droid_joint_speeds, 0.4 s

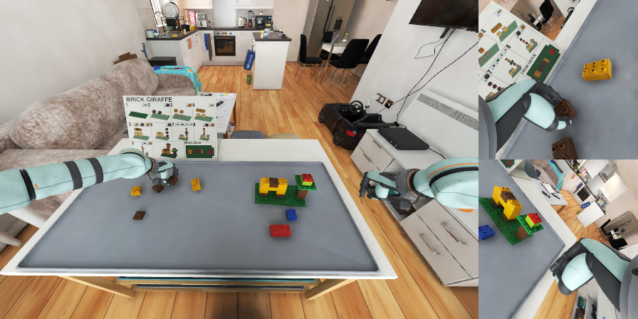R joints 63 109 -64 128 80 -47 61, 459 -361 158, 0 0 -100, 99 10 1, 0, tips 17 37 68, 14 40 104, 5 37 62. L joints 79 68 -86 86 83 -35 35, 622 278 37, 0 0 -100, -93 36 0, 29, tips 12 -19 104, 18 -60 106, 3 -61 106. Torso joints 185. Base. Head 0 31. Camera 189 0 553, 73 0 -68, 0 -100 0

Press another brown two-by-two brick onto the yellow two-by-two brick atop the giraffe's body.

[0.00, 0.00, 0.00, 0.00, 0.00, 0.00, 0.00, 1.00, 0.000, 0.000, 0.000, 0.000, 0.000, 0.000, 0.000, 0.000, 0.000, 0.25, -0.10, 0.05, 0.37, -0.30, -0.52, 0.92, 0.65, 0.002, 0.006, 0.001, 0.000, 0.000, 0.000, 0.000, -0.003, -0.002, 0.000, 0.000, 0.000, 0.000, 0.00, 0.00]
